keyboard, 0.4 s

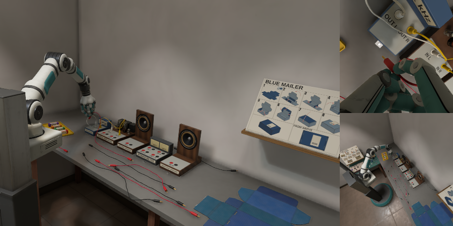R -520 625 1779, 19 98 7, 72 -9 -68, 22, tips 0 23 109, 7 -4 143, -16 -18 81, -7 6 143, -16 -5 147. Base. Camera 787, 3 30 95, 100 -9 0

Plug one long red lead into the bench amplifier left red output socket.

> d69 r8 s24 k3 q3 l14 x2
